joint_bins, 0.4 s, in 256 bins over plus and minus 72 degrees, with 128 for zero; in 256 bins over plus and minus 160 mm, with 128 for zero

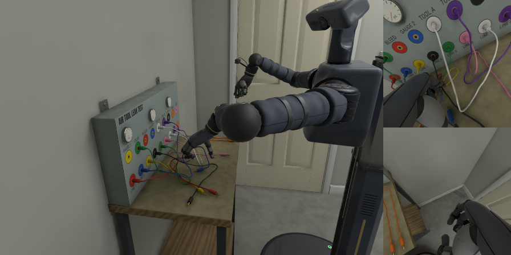R joints 56 70 -35 119 79 -97 91, 467 -302 1050, -8 52 -85, 70 -58 -42, 11, tips 17 28 106, 17 66 108, 6 43 74, -10 40 66, -22 39 60. L joints 93 53 -107 123 46 -76 102, 515 203 922, 3 -9 -99, -94 -35 0, 83, tips 15 8 124, 16 -102 125, 5 -79 114, -12 -71 107, -24 -63 94. Torso joints 680. Base. Camera 170 988 1369, 40 -85 -35, -91 -41 -5

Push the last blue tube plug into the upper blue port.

128 128 128 128 128 128 128 29 128 128 128 128 128 128 128 128 128 128 128 128 128 128 128 133 131 132 131 136 124 123 236 128 128 128 128 128 128 128 123 131 128 124 131 128 126 130 128 128 128 128
